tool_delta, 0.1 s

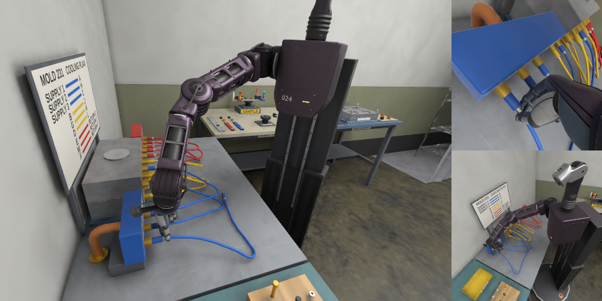R -138 491 437, 19 95 -25, -46 31 83, 6, tips 12 27 105, 18 46 105, 6 43 106, -9 36 48, -18 35 44. Base. Camera 572, 3 44 90, 100 -7 0

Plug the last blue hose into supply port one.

R500500500500501500520t500493499i502513500m499516499r500499504l501498506 B500500500
